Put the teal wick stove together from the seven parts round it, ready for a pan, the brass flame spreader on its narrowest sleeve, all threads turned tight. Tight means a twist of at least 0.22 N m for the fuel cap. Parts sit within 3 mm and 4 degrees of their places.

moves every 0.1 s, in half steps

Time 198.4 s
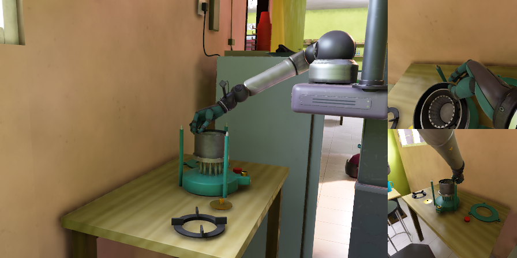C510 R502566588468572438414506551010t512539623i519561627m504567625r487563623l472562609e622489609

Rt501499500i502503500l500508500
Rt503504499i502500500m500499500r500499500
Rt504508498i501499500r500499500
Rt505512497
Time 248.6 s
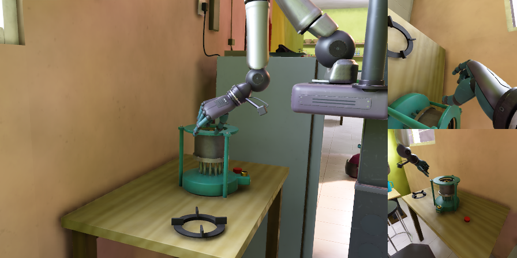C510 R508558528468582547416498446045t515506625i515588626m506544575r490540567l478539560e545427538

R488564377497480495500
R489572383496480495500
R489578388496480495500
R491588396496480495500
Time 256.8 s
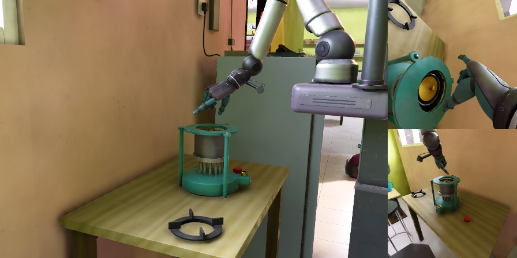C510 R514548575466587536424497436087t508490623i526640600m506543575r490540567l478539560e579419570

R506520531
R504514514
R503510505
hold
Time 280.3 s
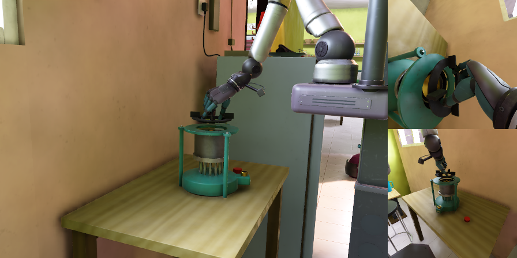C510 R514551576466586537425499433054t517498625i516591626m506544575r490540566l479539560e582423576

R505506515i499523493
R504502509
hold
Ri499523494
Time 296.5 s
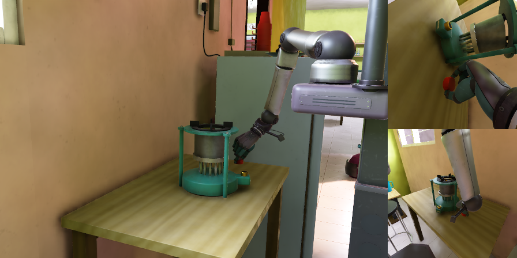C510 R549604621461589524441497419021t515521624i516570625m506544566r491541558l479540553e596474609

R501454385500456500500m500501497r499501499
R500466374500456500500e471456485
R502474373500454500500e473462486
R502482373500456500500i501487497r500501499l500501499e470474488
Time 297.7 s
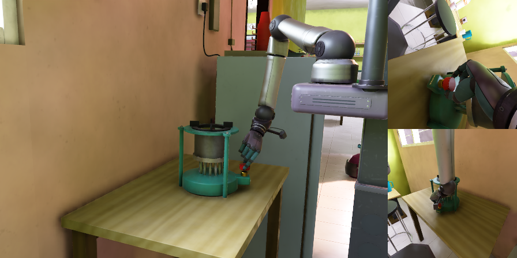C510 R548598575454589501492497400021t515521624i515570625m506545563r490542556l478542551e584464605

hold
hold
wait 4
R503500501
hold
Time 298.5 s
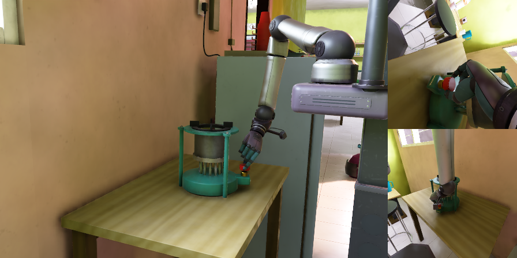C510 R548598575454589501492497400021t515521624i515570625m506545563r490542556l478542551e584464605

hold
hold
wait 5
R499506498
R496512497503500501500
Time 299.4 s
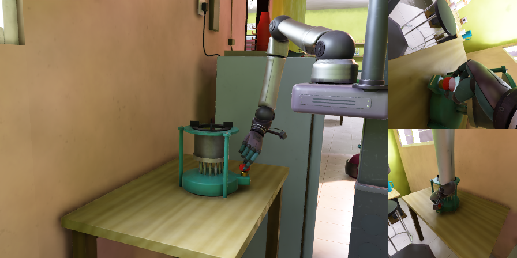C510 R548598575454589501492497400021t515521624i515570625m506545563r490542556l478542551e584465605

R496516497
R498516496
R501514497
R502512499
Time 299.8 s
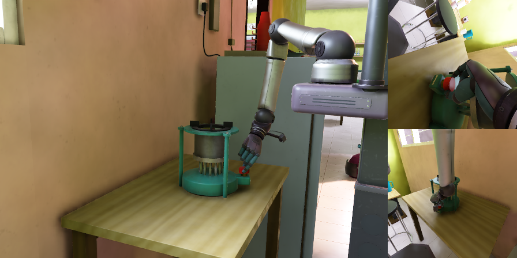C510 R548601575454589502492498400021t515521624i515570625m506545563r490542556l478542551e584467606

R502508499
R499506498
hold
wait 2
Rt501519496i503481495r500501500e482502495
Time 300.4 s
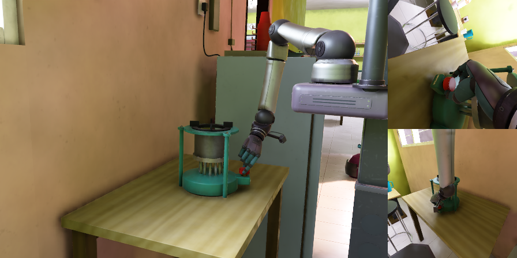C510 R548602575454589502492498400021t515521624i515569625m506545563r490542556l478542551e584468606

R501502497t501522494i503478493e450498484
Rt501523494i503477493e417496471
Re397498460
Re388504451
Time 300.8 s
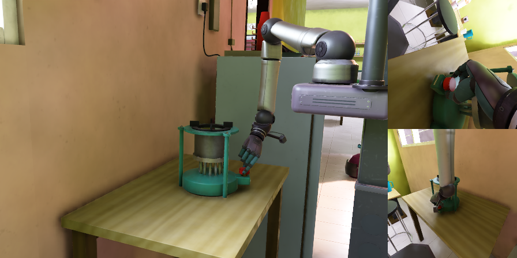C510 R548602575454589501492497400021t514521624i514569625m506545563r490543556l478541551e573468602

R499502498e385512444
Re386520437
Re387528430
Re391538423
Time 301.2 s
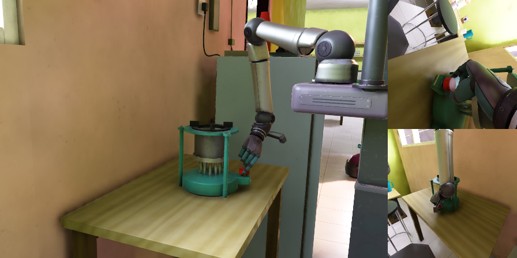C510 R548602575454589501492497400021t514521624i515569625m506545563r490543556l478541551e555470593

Re394546417
Re401558412
Re406566405
Re416576403
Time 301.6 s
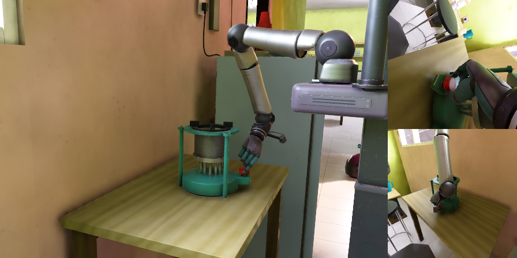C510 R548602575454589501491497400021t514521624i515569625m506545563r490543556l478541551e538478579

Re423584397
Re435590396
Re448600396
R500502500500500500500e460602397
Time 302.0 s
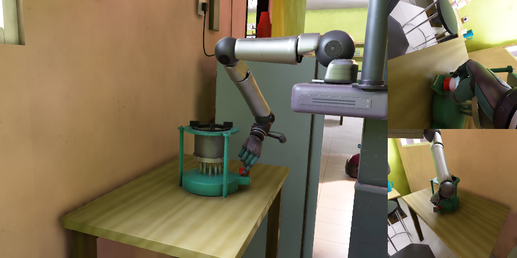C510 R548602575454589502492497400021t514521624i515569625m506545563r490543556l478541551e527492562

R497502499500512496500e476570425
R496502497498528492500t503524494
R496500497498552486500
R494500496493572481500e497466504
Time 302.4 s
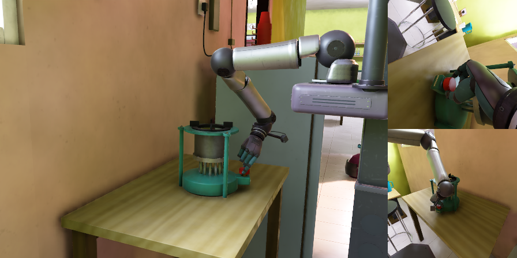C510 R548602575459591507478497402021t514521624i515569625m506545563r490543556l478541551e523499553

R492500497490588478500
R493500499486594476500
R493500499483596477500e504450518
R494500501480596481500
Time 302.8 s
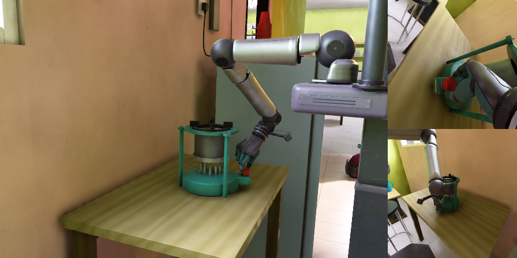C510 R548602575478596517433498426021t514521624i515569625m506545563r490543556l478541551e524491555

R495500503477596484500
R497502504474596488500e516460534
R497502504472596491500
R500502504471596494500
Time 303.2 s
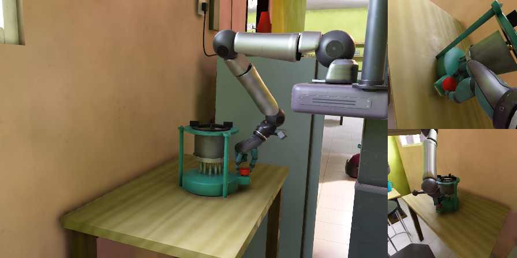C510 R547602575494599511404497472021t513521624i515569625m506545563r490543556l478541551e526483560

R500502504471596498500
R502502504470596503500e530476550
R504502503470596507500t505524494i504478494
R505504502472596511500
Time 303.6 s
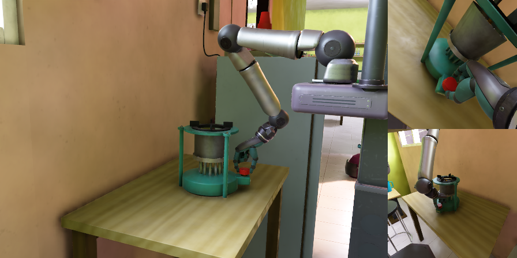C510 R548602576495600496404497527021t513521624i515569625m506545563r490543556l478541551e531478568

R507504501474596515500
R508504498475596518500e537506555
R507504497479596521500
R509504496481596525500
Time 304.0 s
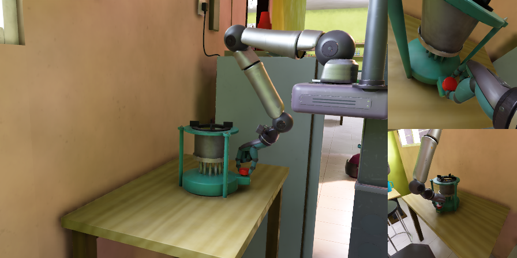C510 R548602576481598488433496574020t513522624i516569626m506545563r490543556l478541551e537478578

R508504494484596527500t507524494i502478493
R507506492487596528500e537544545
R506506490491596528500e524552528
R506506488497596530500
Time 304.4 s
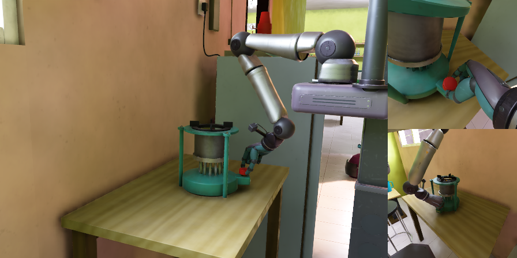C510 R549602576462592497483496598020t515522624i514569625m506545563r490543556l478541551e544484586

R503506488501594530500
R502506486505592529500
R500504487505580524500
R499504489507564519500
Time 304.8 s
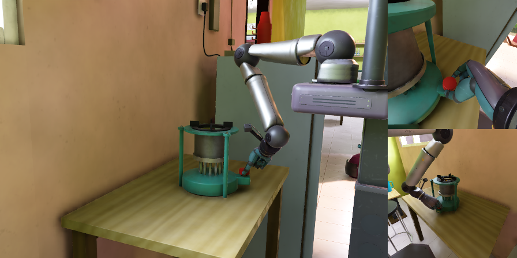C510 R549602575452585521535496594020t516522624i514570625m506545563r490543556l478541551e548495590

R498504492504542514500
R497502495503524507500
R498502496500512504500t503522494
hold
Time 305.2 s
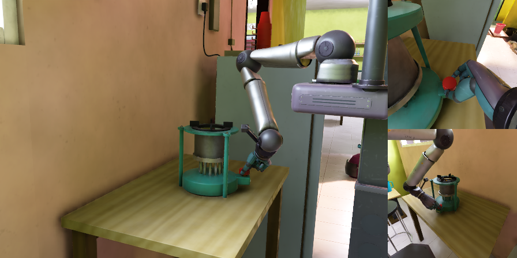C510 R549603575453582533552496585020t516523624i514570626m506545563r490543556l478541551e550499591

hold
Rt502518496i503481495
Rt501507499i501493499
Rt500499500i500501500
R497502499501500502500t500497500i500503500
Rt500495500i500504500
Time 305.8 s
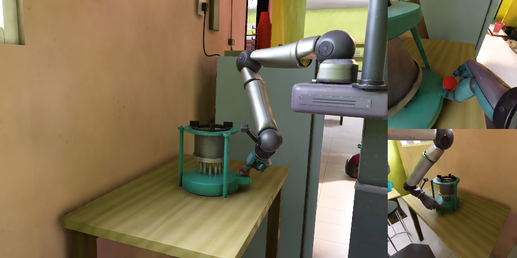C510 R549603575453582533553497585023t516521624i514573626m506545563r490543556l478541551e550500591

Rt500490500i501509500m500499505r500499504l501498502
Rt500494500m500499506l501498505
Ri500504500m500500506r500497504l500499504
Rt499500500m500500506r500499505l500499503
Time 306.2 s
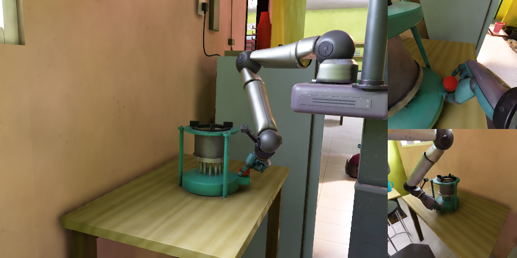C510 R549603575452582533553497585034t516514624i515581626m506544568r490541560l479540555e550500591

Ri500499500m500500505r500499505
R502498499500498500500m500500504r500500504l500500502
R503498501498486496500l500500502
R502496504498468490500r500500501
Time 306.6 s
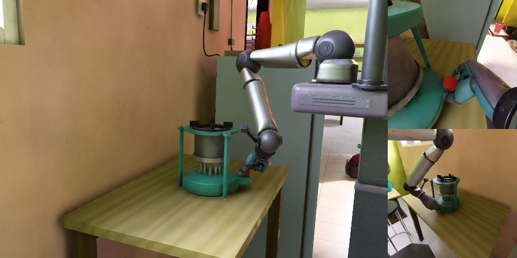C510 R549603575452582532551497586034t515514624i515580626m506544574r490540565l478539557e550500591

R502496508496440482500l501500502
R501494511497416475500
R499494512499402470500
R498494510502396466500l500500501
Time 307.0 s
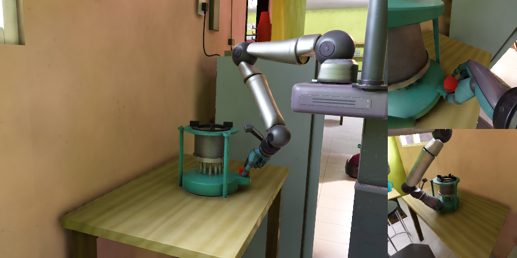C510 R548603576454588511511494599034t515514624i515580626m506544574r490540566l479539559e545491587

R496496506508394465500
R495496504513394467500
R496496502519394471500
R496496500524394475500
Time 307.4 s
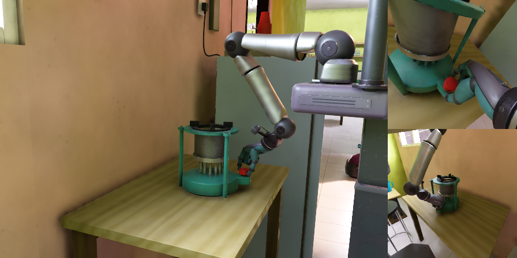C510 R548602576472596493450492586034t515514624i515580626m506544574r490540566l479539560e537483577

R497498499526394481500
R496498497529394486500e455522433
R498498496531394490500
R499498494531394492500
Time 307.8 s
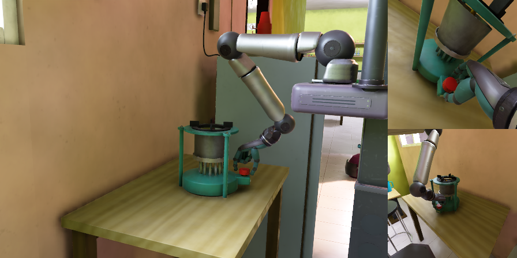C510 R548602576486599496409488539034t515514624i515580626m506544574r490540566l479539560e529486566

R501500493531396496500
R502500495531396496500
R504500494533396500500e475552432
R505500496532394502500
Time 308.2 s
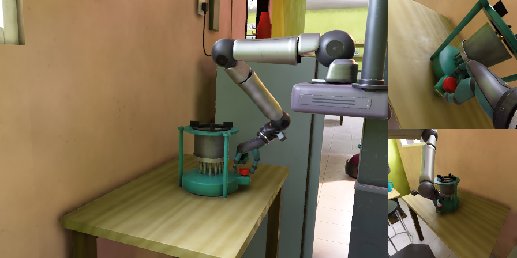C510 R548602575488599508403490477034t515514624i515580626m506544574r490540566l479539560e524493556

R506500495533394509500
R508500498529394515500e491564449
R509502500525394519500e500550476
R510502502522396523500e506518513
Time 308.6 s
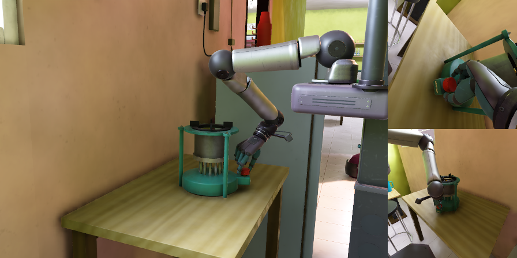C510 R548602575474596513436493423034t515514624i515580626m506544574r490540566l479539560e522503547

R508502503516410524500e513488547
R509500505509430520500e511478546
R506500504504454514500
R504500503502474508500
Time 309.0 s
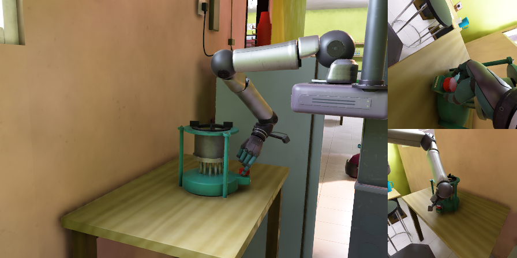C510 R549602575458591505477495403034t515514624i515580626m506544574r490540566l479539560e524501553

R503500501502488504500
hold
hold
hold
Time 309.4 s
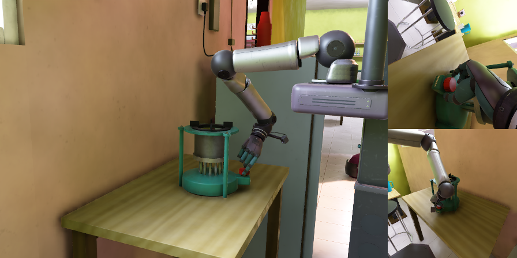C510 R549602575457590503483495402034t515514624i515580626m506544574r490540566l479539560e524502553

Rt500505500i500495500
hold
Rt500505500i500495500
Rt500504500i500494500
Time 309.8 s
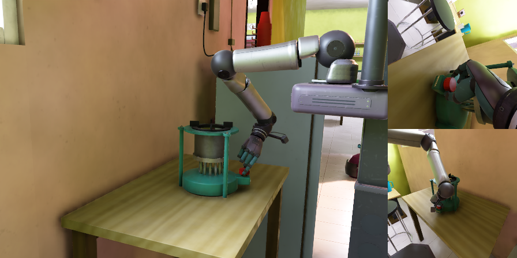C510 R549602575457590503482495402026t515519624i515575626m506544574r490540566l479539560e524502553

Rt500504500i500493500
Rt500504500i500493500
Rt500502500i500496499
Rt501511498i502488497m500500498r500500498l500500499
Rt502520495i503480494m500500497r500500497l501500497
Rt502523494i503477493m500500497
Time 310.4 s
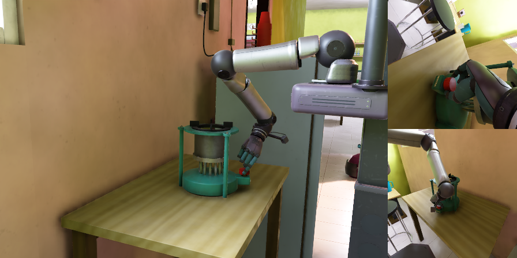C510 R548602575457590503482495402021t515521624i516570625m507544572r490540564l479539558e524502553

R502498499499506498500m500500497r500500497l501501497
R501498497497518495500t502523494i503476493m500500497r500500497l501500497
R498498496497538488500m500500497
R498498496494560483500m500500497r500500497l500500498
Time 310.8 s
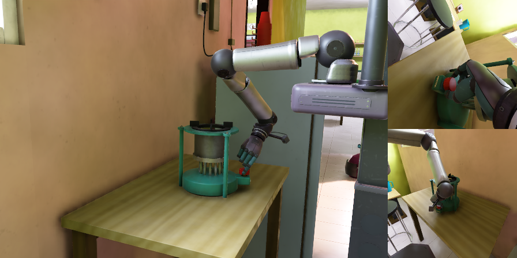C510 R548602575460591506474495404021t515521624i515570626m507544569r490540561l480539555e524500554

R496498495491578480500
R495498498485588478500m500500497r500501497l500500498
R495498498482590480500e504454518
R496498500480590481500m500500497l500501498
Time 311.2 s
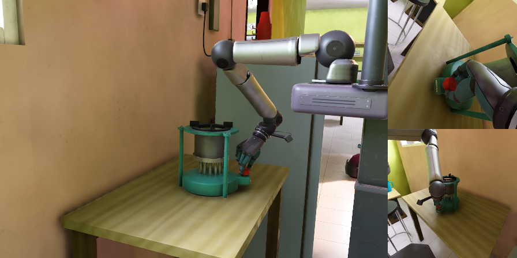C510 R548602575477596515432495427021t514521624i515569626m507544565r491541558l479539553e524492557

R496498500477590484500t503523494m500501498r499501499
R496498502476592487500
R497498504474592492500
R499498503473590495500t504524494m500500499r500501499l500501499e520464537
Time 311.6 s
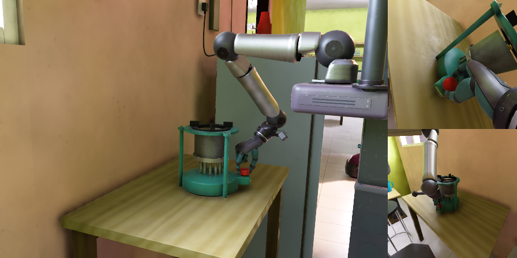C510 R548602575492599509404495473021t514521624i515569626m507545563r490541557l479541551e527485562

R499498503473590499500
R502500504472590502500
R502500504472590507500
R504500503474590510500
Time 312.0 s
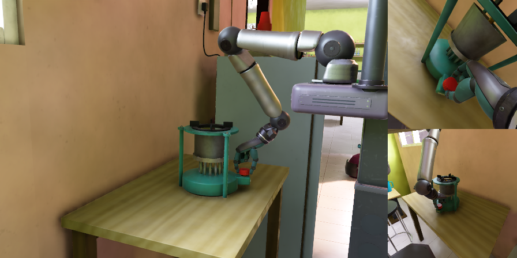C510 R548603576493600497404494526021t514521624i515569626m507545562r490542556l478541551e531480570

R504500503476590514500e536494552
R505500502476590516500
R504500500478590519500
R506500499482590522500
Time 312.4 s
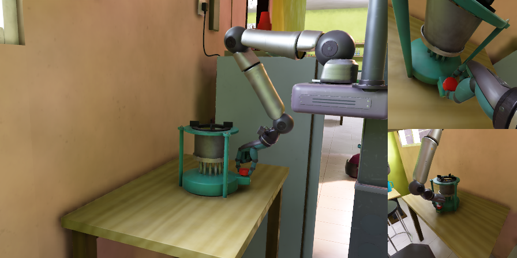C510 R548603576481598489431494572021t513521624i515569626m507545562r490542556l478541551e538479578

R505502497485590525500t506524494i503478493r500501500
R507502497490590527500
R506502495493590528500
R506502493496590529500
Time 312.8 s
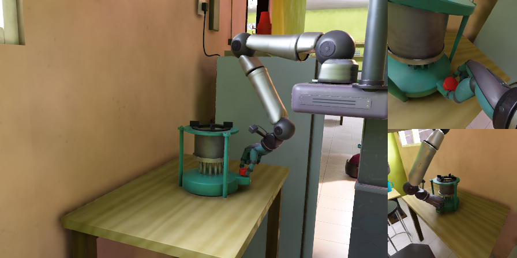C510 R548603576463593497477494597021t514521624i515569626m507545562r490543556l478541551e545485587

R503502492500590529500
R502502490505590529500
R502502490508590527500
R499502489511590528500
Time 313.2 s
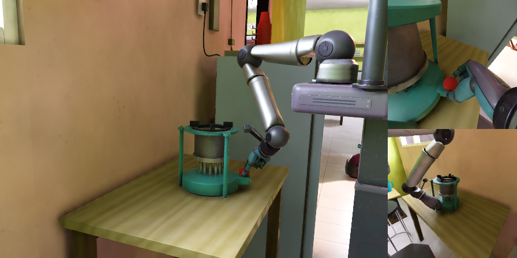C510 R549603576453586520530494595021t514521624i515569626m507545562r490543556l478541551e552496593

R498502490514582524500
R498502492513568518500e514560498
R497500495510548513500e494534487
R498500496508530507500e482512484
